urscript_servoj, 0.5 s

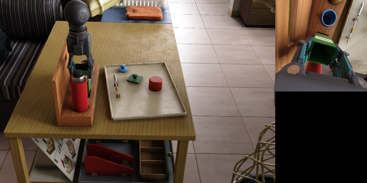R joints 106 5 61 62 119 76 126, 907 96 151, -1 -1 -100, -98 -21 1, 53. Torso joints 592. Camera 501 1185 838, 14 -82 -56, -98 -19 3
servoj([1.8585, 0.0837, 1.0613, 1.0758, 2.0687, 1.3193, 2.2058])
rq_move(133)
set_torso([0.592])

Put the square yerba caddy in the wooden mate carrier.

servoj([1.8505, 0.0841, 1.0559, 1.0807, 2.0610, 1.3050, 2.2095])
rq_move(144)
